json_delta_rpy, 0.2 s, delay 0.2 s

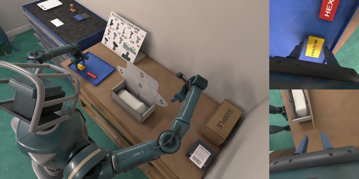R 602 -243 1080, 0 33 -94, 100 2 0, 40. L 464 554 823, -1 1 -100, -98 -19 1, 64. Base. Camera 43 -411 1845, 46 38 -80, 70 -71 5

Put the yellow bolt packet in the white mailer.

{"left": {"position": {"x": 0.2, "y": 0.7, "z": -0.6}, "grip": 0.47}}
